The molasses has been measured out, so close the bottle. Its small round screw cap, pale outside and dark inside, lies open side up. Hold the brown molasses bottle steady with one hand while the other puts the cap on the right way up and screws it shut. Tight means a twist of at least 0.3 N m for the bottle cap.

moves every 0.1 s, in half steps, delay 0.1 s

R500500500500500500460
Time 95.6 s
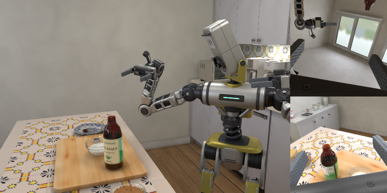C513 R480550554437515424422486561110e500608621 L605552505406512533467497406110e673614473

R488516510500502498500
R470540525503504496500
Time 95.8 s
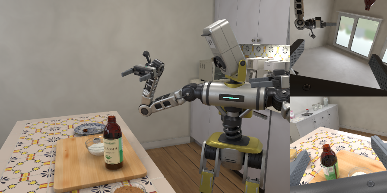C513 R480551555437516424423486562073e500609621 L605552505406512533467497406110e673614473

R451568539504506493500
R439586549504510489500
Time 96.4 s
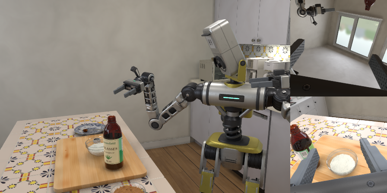C513 R462577569432528433429492569070e514629619 L605552505406512533467497406110e673614473

R436610542513522476500
R439612539513524474500
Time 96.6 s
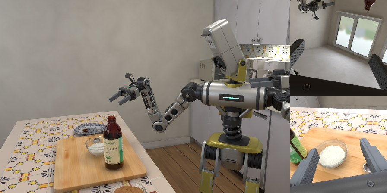C513 R454591575429539441435496576070e522634620 L605552505406512533467497406110e673614473

R441616531511526474500
R442618523511524476500
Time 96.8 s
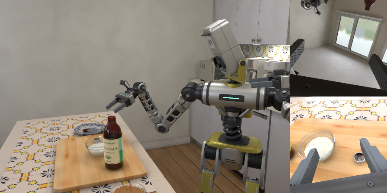C513 R449600578428546447440498580070e524635620 L605552505406512533467497406110e673614473

R452606513510518480500
R465586503507512487500
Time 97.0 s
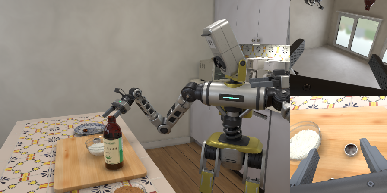C513 R443613580429554455446499584070e526637620 L605552505406512533467497406110e673614473

R478556498
R493524496
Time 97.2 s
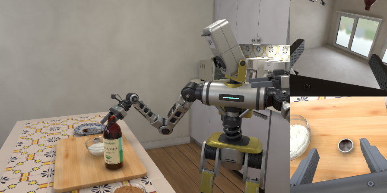C513 R439621580430558459449500586070e528638620 L605552505406512533467497406110e673614473

hold
hold
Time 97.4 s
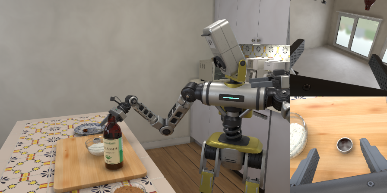C513 R439622579429557459449500586070e529639620 L605552505406512533467497406110e673614473

R498502500
R485516495
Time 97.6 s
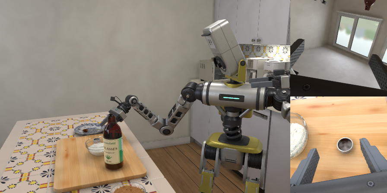C513 R439623579429557459449500586070e529639620 L605552505406512533467497406110e673614473

R471532490
R460548488
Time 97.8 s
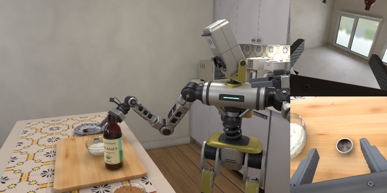C513 R437625579429558459449500586070e529639619 L605552505406512533467497406110e673614473

R456556485
R464552486
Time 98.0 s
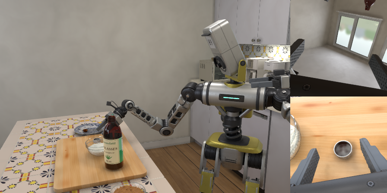C513 R432630577429558459449500586070e528639618 L605552505406512533467497406110e673614473

R477542491498502500500
R487530493
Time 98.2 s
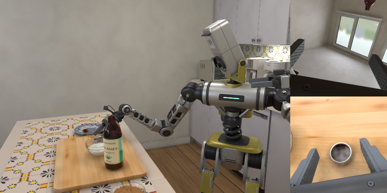C513 R429636576429558459449500586070e528639617 L605552505406512533467497406110e673614473

R493518496
R496508497
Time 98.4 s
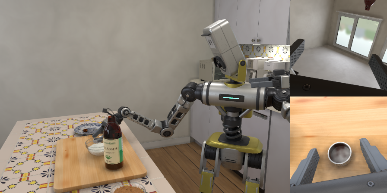C513 R428638575429557459450501586070e528640616 L605552505406512533467497406110e673614473

hold
R500500500
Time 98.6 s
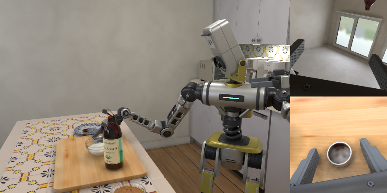C513 R427639575429557459450501587070e528640615 L605552505406512533467497406110e673614473

hold
R500500500500500500460 L500500500500500500460
R500500500500500500460 L500500500500500500460
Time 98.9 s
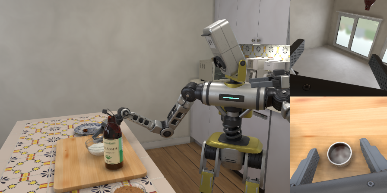C513 R427639575429557459450501587070e528640615 L605552505406512533467497406110e673614473

R500500500500500500460 L500500500500500500460
R500500500500500500490
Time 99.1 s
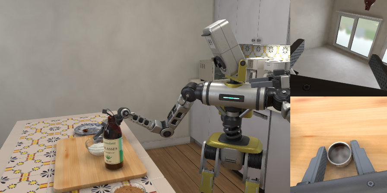C513 R427639575429557459450501587038e528640615 L605552505406512533467497406110e673614473

R500500500500500500490
R500500500500500500490
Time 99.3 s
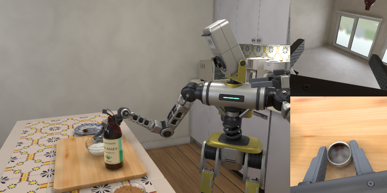C513 R427639575429557459450501587037e528640615 L605552505406512533467497406107e673614473

L500500500500500500470
hold
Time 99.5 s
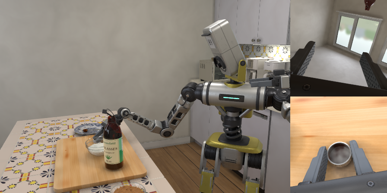C513 R427639575429557459450501587037e528640615 L605552505406512533467497406070e673614473

hold
hold
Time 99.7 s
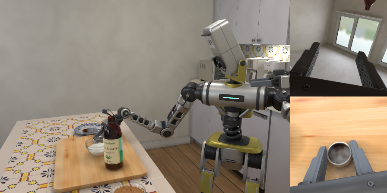C513 R427639575429557459450501587037e528640615 L605552505406512533467497406062e673614473

R500496500 L498500500
R502476500 L487504495503500496500
R507452497500500498500 L471510490505498495500
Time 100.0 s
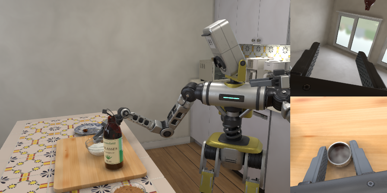C513 R428639575429557459450501587037e528640615 L604552505406512533467497406062e673614473

R521422486495500487500 L460514486507496493500
R538402473490500471500 L452516484508496491500
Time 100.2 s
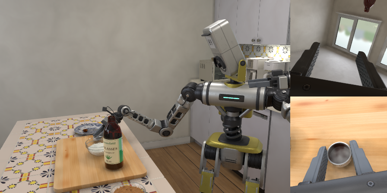C513 R428634575430558459450501587037e526639616 L602553504406514532467499406062e672614473

R554402464486500458500e423452486 L448516483508496489500
R566412458483502452500e424446482 L448516483509496487500
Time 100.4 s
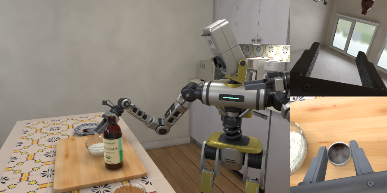C513 R432624572435562457451509586037e520635616 L597555503406516532468503405062e671613472

R575426454482502447500e434436501 L448518483511496488500
R579434451483502445500e444426523 L450518484510496490500
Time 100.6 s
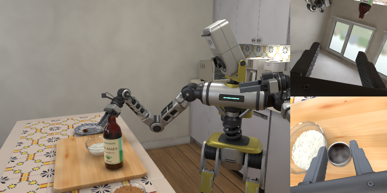C513 R439614568446570453454522586037e512630614 L591557501407519531470508405062e669612471

R582444449483502445500e457424532 L450518486510496490500
R585450446483500445500e467428532 L450518486511496488500
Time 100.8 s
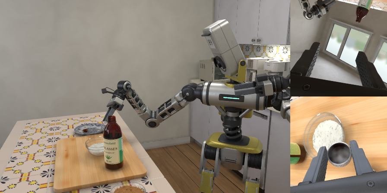C513 R449606562463577448463539584037e504618618 L584559499407522531472514405062e665611470

R587454442481500445500e475434532 L450520486511496486500
R590458441481502445500e480440527 L450520486511496486500
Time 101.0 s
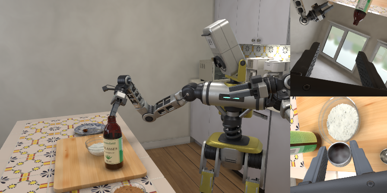C513 R456602557474579445469548582037e503614620 L580561498408524530473518405062e663611470

R590462439481502445500e485458513 L448520487511496486500
R593466435481502445500 L448520487511494486500
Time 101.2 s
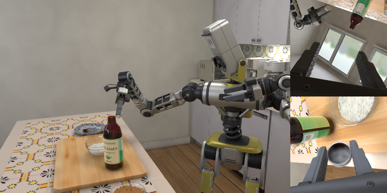C513 R465597551489579439480558579037e500608623 L575563496409528530476523406062e660610469

R596468432481502445500 L449520490513494486500
R598470430480502447500 L451520490513494484500
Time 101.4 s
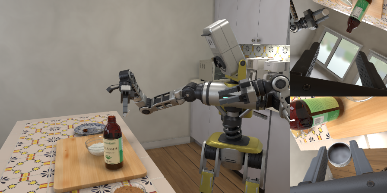C513 R475594545503575434493566575037e499605623 L569565495410532530479528406062e656608469

R600472429478502447500 L451522492513494484500
R603474425479502445500 L451522492516494483500
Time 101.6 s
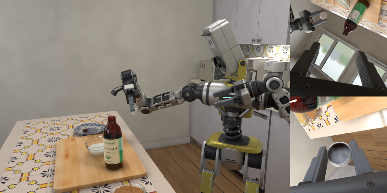C513 R485590537516569430506570571037e498604621 L564567494411535530482534408062e652607468

R606478422481502445500 L452522494516494483500
R606482420480502447500 L454522497516494483500
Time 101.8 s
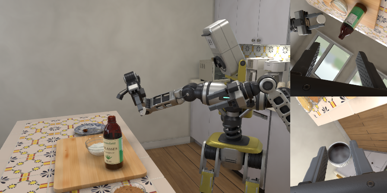C513 R496588530528560425521573565037e498605620 L558570493413539530486540409062e648606468

R605484417481502451500 L457522499516494483500
R603488417483502454500 L461522500516494483500
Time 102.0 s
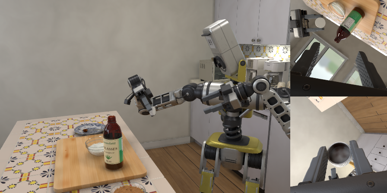C513 R507586521537549421535571561037e497606619 L553572493415543531491546412062e645604468

R599492416484502458500 L467522503516494481500
R595498417483502462500e486504458 L470520506514494482500
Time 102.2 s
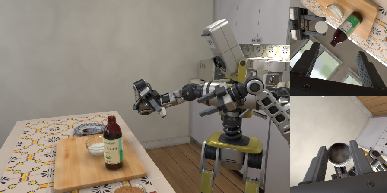C513 R518585513544538419547568557037e496605617 L549574493417546532496552415062e641603468

R578500428488502469500 L476516505511494486500
R561502443490502478500 L485512505511496488500
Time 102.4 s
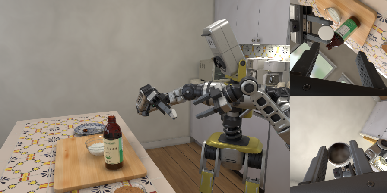C513 R528585504548528417556564553037e494605613 L546577494420550533502557418062e638602469

R535500466494500489500 L493506503
hold
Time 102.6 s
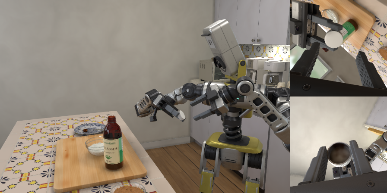C513 R534585498549521416561560551037e494607607 L544578494422553533506560420062e636601469

L500500502
hold
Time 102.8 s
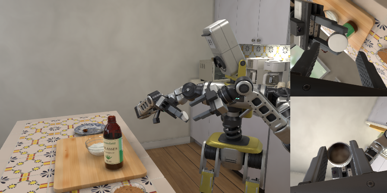C513 R536585496550519416562560550037e493608605 L543578494422553534506560420062e636601469

L498502502
L486510507
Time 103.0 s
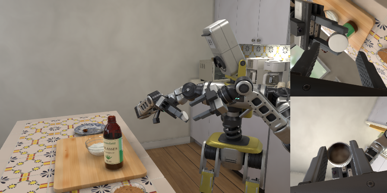C513 R536585496550519415562560550037e494608605 L543578494422553534506560420062e636601469

L475518513
L468524516
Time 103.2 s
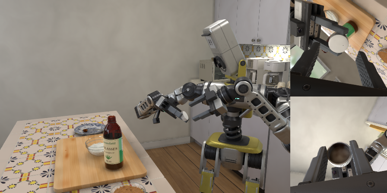C513 R536585496550519415562560550037e494608605 L542579495422553534506560420062e635601469

L468522516
L475518513500500502500
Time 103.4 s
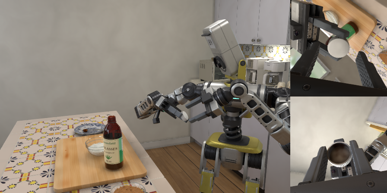C513 R536585496550519415562560550037e494608605 L539582497422553534506560420062e633602471

L482512509
L491506504
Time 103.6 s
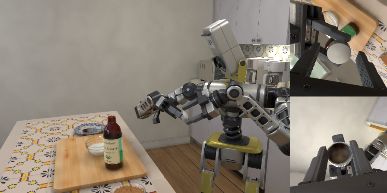C513 R536585496550519415562560550037e494608605 L536584498422553534506560420062e632603471

hold
L500500500
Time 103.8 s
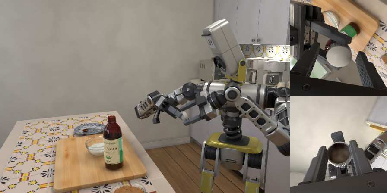C513 R536585496550519415562560550037e494608605 L535584499422552534506560420062e631604472

hold
L500500500500500500460
L500500500500500500460
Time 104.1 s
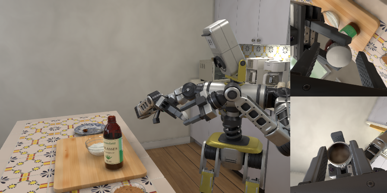C513 R536585496550519415562560550037e494608605 L535584499422552534506560420061e631604472

L500500500500500500460
L500500500502500500490
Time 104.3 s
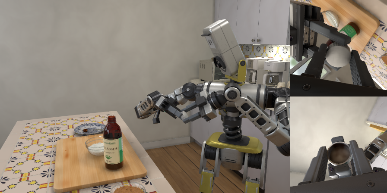C513 R536585496550519415562560550037e494608605 L535585499422552534506560420038e631604472

L500500500502500500490
L500500500500500500490
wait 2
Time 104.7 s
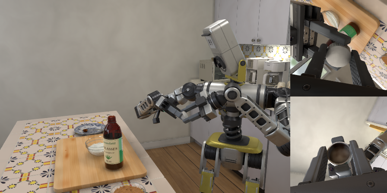C513 R536585496550519415562560550037e493608605 L535585499422552534506560420038e631604472

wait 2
R500500500500500500540
R500500500500500500540
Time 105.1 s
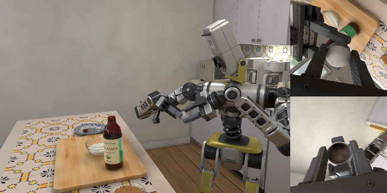C513 R536585496550519415562560550037e494608605 L535585499422552534506560420038e631604472

R500500500500500500540
R500500500500500500532
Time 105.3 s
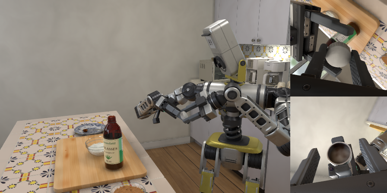C513 R536585496550519416562560550077e494608605 L535585499422552534506560420038e631604472

hold
hold
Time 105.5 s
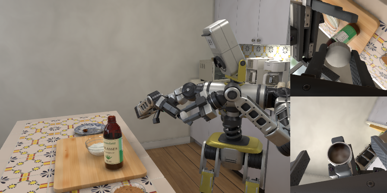C513 R536585496550519415562560550109e494608605 L535585499422552534506560420038e631604472

R489502512 L509494498502498500500
R470502535 L520486492504494499500
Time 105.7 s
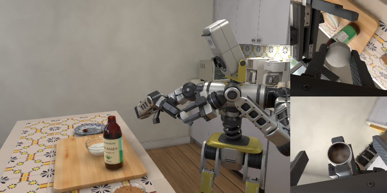C513 R536585496550519416562560550109e494608605 L535585499422552534506560420038e631604472

R450504555500500508500e517494565 L527482489508488500500e515504495
R435512566503498525500e523504558 L525482489515478499500e515506499
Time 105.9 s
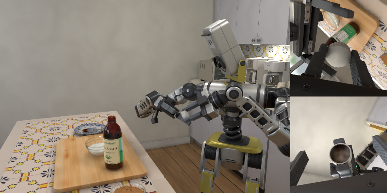C513 R533585499550519415563560550109e494607610 L537583498421552533508561421038e632604471

R432518562506496540500 L518486489519472498500
R438520553506494548500 L516488491521470496500
